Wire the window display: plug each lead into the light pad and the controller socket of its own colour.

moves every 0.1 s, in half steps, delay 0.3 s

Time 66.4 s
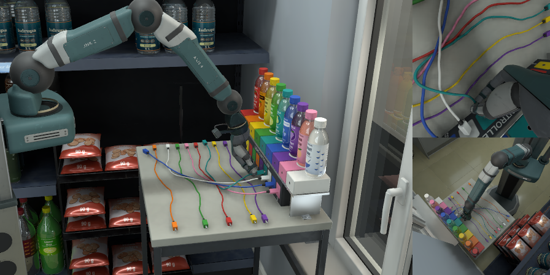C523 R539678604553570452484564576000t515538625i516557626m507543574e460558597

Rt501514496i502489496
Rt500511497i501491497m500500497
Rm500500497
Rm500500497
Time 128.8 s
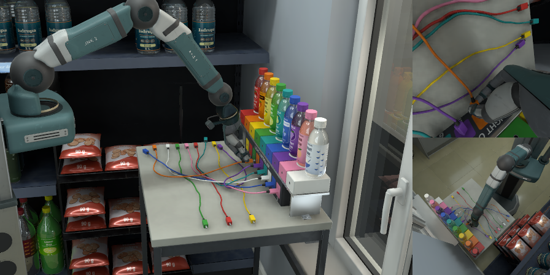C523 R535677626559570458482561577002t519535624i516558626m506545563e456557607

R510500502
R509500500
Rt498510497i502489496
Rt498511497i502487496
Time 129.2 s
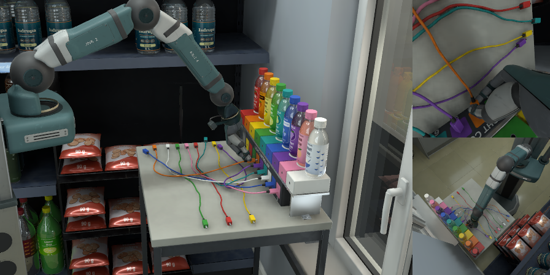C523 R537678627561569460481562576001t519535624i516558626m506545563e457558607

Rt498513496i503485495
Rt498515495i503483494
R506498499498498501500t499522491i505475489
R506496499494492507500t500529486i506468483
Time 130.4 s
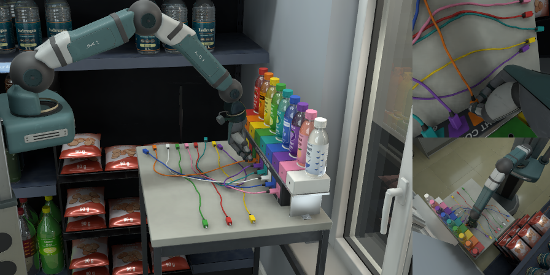C523 R538677627557572460467565569000t520537623i516558626m506545563e458562607

R524498500
R526498499
R526498499t499528486
hold
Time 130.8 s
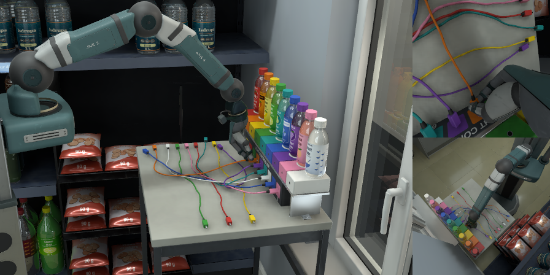C523 R539677627556572460467565569000t520538623i516558626m506545563e459563607

hold
hold
R506500499501498497500t497522490i505472487
R499500498t499509497i502489496
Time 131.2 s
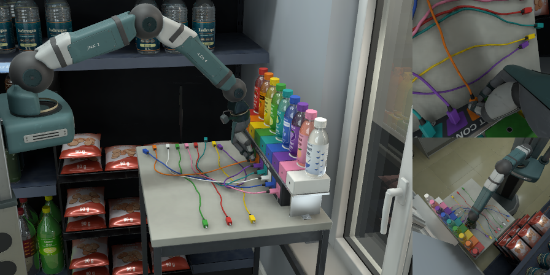C523 R541677627556572460466565568000t522539623i516559626m506545563e459564607

R497500499t500499500i500501500
R496498500t500497500i499503500
R485486506t500495500i499504500
R473472508t496493500i499505499m500500502
R458464490504508498500t495493501m500499507
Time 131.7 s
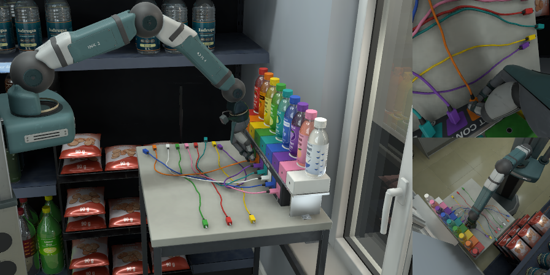C523 R540677627557572460466565568000t522538623i516560626m506545563e459563607

R451468463505518498500t495496501i500502499m500499505
R451476439508528494500t496498501m500497506
R455482428510534493500i500499500m500498504
R461488427511538495500m500499504
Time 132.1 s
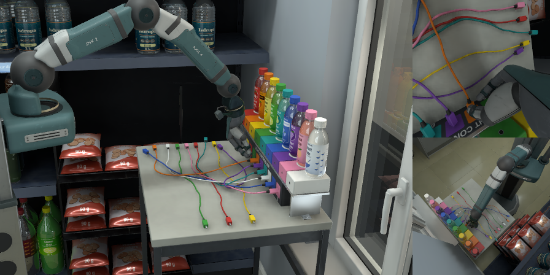C523 R535672627557572460468564570009t520531623i515565625m506544565e456556607

R469492430511538495500
R477496434513538494500i500499500
R480498435513538494500m500501502
R481498436513536494500
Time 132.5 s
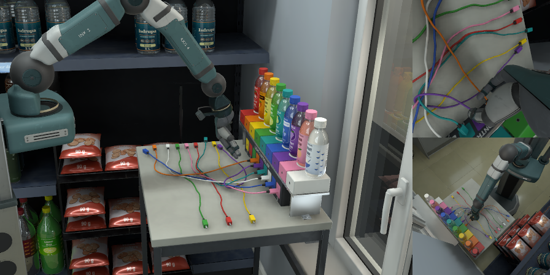C523 R526668614550572453487560579010t516529624i515566625m507542571e451545601

R481498436512536493500
R483498437512536493500m500501501
R484498439512536493500
R484498439512536493500
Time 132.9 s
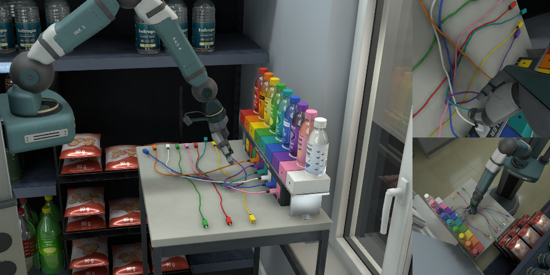C523 R521668601540575447512553584010t516529624i515565625m507542573e449540594

R483498437512536493500
R486498438512536493500
R486500438512536493500
R484500439514536492500
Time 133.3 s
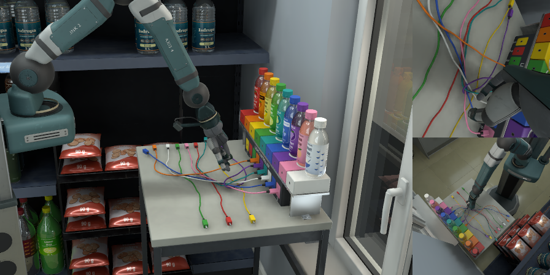C523 R517667589530578445536544582010t516529624i515565625m507543574e447537588

R484500439514536492500
R484500439514536492500
R484502439513536490500
R484502439513536490500
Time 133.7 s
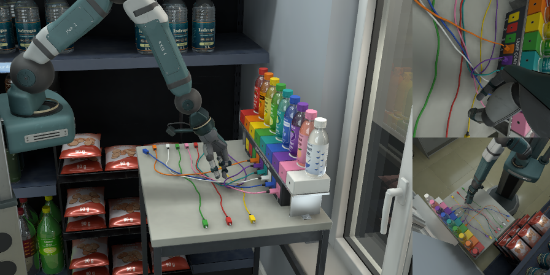C523 R513667577521581446559534573010t516529624i515565625m507543574e446536581

R484502439513536490500
R483504442511532491500
R485508446511530491500
R484510450511528491500
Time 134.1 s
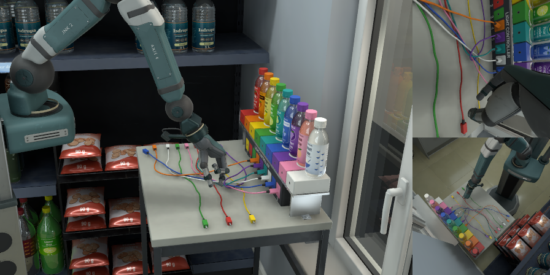C523 R510668565513586450578523559010t516529624i515565625m507543574e445535575

R484514450511528491500
R484522448509528491500
R483530451509528491500
R486530458508522492500
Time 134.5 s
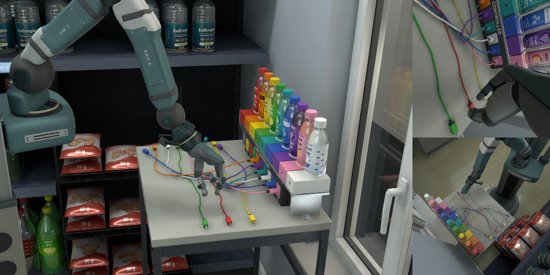C523 R506669554508589455590513541010t516529624i515565625m507543574e445536569

R489524470506516493500
R493512484503508497500
hold
hold
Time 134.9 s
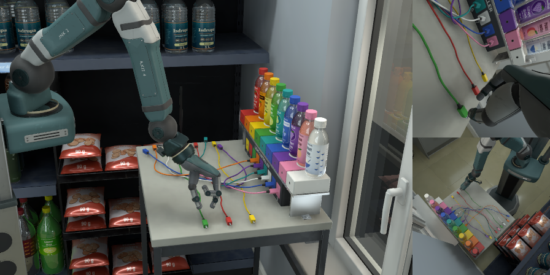C523 R503675545505592460597505524010t516529624i515565625m507543574e447540563

R499500498500500500500
hold
hold
R503516501
R504534500
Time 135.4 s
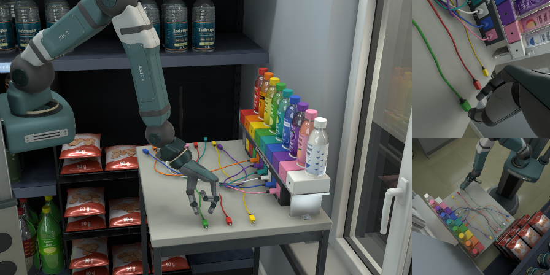C523 R502676543505592461598504521010t516529624i515565625m507543574e448541561

R504542500
R503534501
R501520502
hold
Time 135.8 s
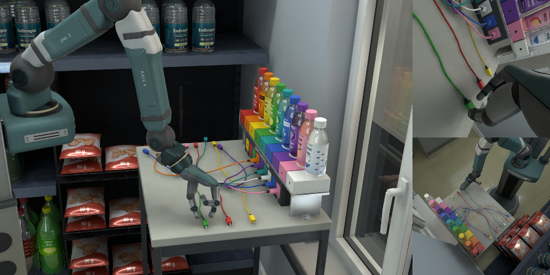C523 R503681543505592461598504521010t516529624i515565625m507543574e450544561

hold
Rt499505500i500496500
hold
hold
R497502499t500504500i501495500
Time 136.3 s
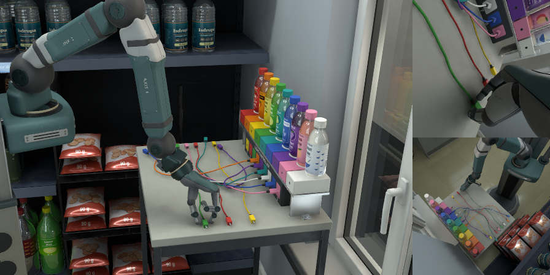C523 R503684543505592461598503521010t516529624i515564625m507543574e453548560

Rt500504500i500495500
Rt500504500i501495500
Rt500501499i500497499
Rt501507498i502490497m500500499
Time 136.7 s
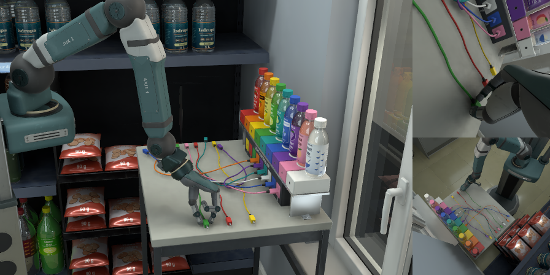C523 R503684543505592461598503521004t515534624i515561626m507543574e453548560

Rt502515495i503484494m500500497
Rt502519493i503480492
R498498501i503481492m500500497
R498478505499496503500t502519493i504480492m500500497
